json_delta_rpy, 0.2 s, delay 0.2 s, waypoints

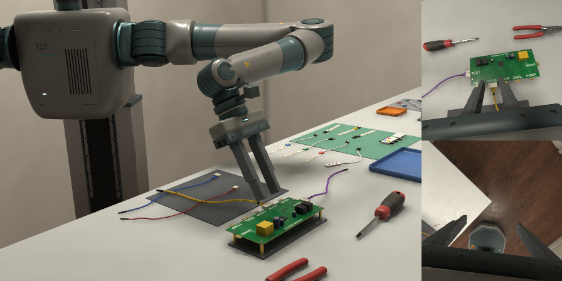R 651 30 293, 0 0 -100, 0 -100 0, 128. L 461 571 60, 29 41 -87, 82 -58 0, 36. Camera 1461 634 473, -94 -17 -29, -16 99 -4

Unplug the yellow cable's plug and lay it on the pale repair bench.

{"right": {"position": {"x": -0.2, "y": 0.5, "z": 0.0}, "rotation": {"roll": 0.1, "pitch": 0.0, "yaw": 0.0}}, "left": {"position": {"x": -0.1, "y": 0.0, "z": -20.0}, "rotation": {"roll": -0.1, "pitch": -0.1, "yaw": -0.1}}}
